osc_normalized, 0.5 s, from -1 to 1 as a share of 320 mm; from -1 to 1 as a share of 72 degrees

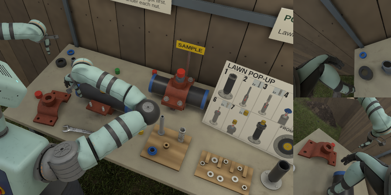R 438 -20 141, 0 0 -100, 35 94 0, 76, tips 13 -5 104, 20 84 106, 5 83 105. L 626 254 141, -1 0 -100, -76 -64 1, 57, tips 13 -4 105, 20 -74 106, 5 -74 105. Base. Camera -137 -613 1018, 58 25 -77, 39 -92 -1

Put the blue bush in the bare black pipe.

[0.003, 0.000, -0.001, 0.000, 0.000, 0.000, -0.88, 0.000, 0.000, 0.000, 0.000, 0.000, 0.000, 0.000, 0.000, 0.000, 0.256, -0.003, -0.157, 0.000, 0.000, 0.000, -0.42, 0.000, 0.000, 0.000, 0.000, 0.000, 0.000, 0.000, 0.000, 0.000, 0.000, 0.000, 0.000]
